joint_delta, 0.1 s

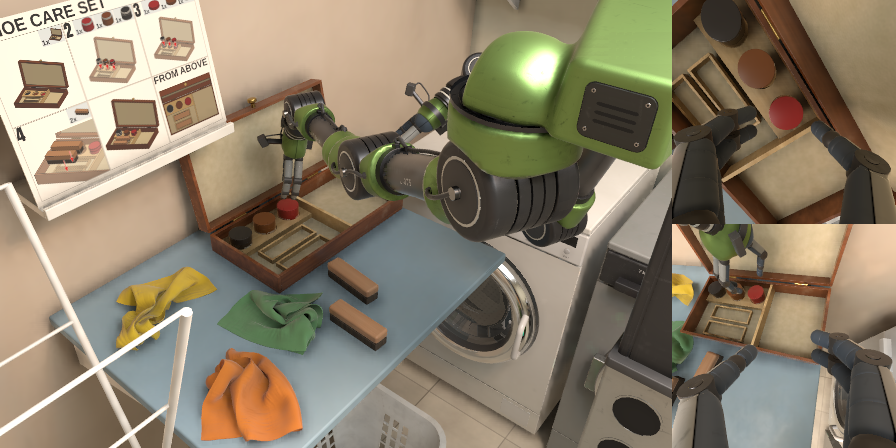R joints 23 12 119 66 -112 74, 572 -256 1100, 63 24 -74, 29 -96 -6, 59, tips 0 -39 146, 12 37 147, -12 38 146. L joints -27 58 30 0 -49 163, 765 -96 988, 9 16 -98, 77 -64 -3, 60, tips 0 39 146, 12 -38 146, -12 -37 146. Torso joints 684. Base. Camera -179 808 1815, 53 -61 -59, -75 -66 -1

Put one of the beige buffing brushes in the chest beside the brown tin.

R500498496498502494501t500500500i500500500m500499500 L500503489500509500499t500500500i500500500m500500500 T505 B500500500
